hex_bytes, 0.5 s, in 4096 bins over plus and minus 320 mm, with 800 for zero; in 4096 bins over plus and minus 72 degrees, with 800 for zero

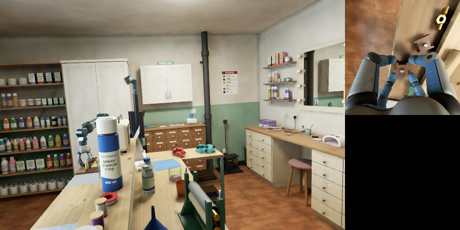R -777 529 1628, 0 100 0, 93 0 -38, 51, tips 0 -35 158, 35 0 157, 0 35 157, -35 0 158. Base. Camera 564, -1 10 99, 100 6 0

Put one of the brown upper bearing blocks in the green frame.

800800800800800800D518008217F37D28007F08007D47F082F8007F0800800800
